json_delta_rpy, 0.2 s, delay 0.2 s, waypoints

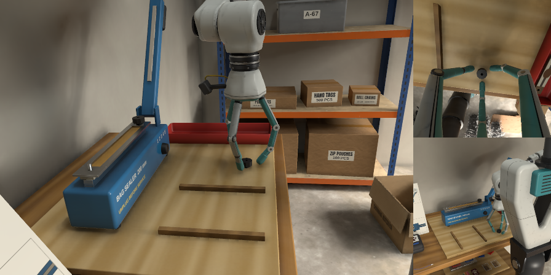R 395 -121 29, -1 0 -100, -35 -94 0, 44, tips 0 -29 199, 25 14 199, -24 14 199. Base. Camera 351 551 349, 18 -91 -36, -98 -17 -6

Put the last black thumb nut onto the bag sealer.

{"arm": {"position": {"x": -0.2, "y": -0.2, "z": -1.4}, "rotation": {"roll": 0.0, "pitch": -0.2, "yaw": -0.9}, "grip": 0.18, "thumb": {"thumb_x": 0.0, "thumb_y": 5.0, "thumb_z": 0.0}, "index": {"index_x": -5.0, "index_y": -2.5, "index_z": 0.0}, "middle": {"middle_x": 4.5, "middle_y": -2.5, "middle_z": 0.0}}, "base": {"forward": 0.1, "left": 0.4, "turn_left": 0.0}}
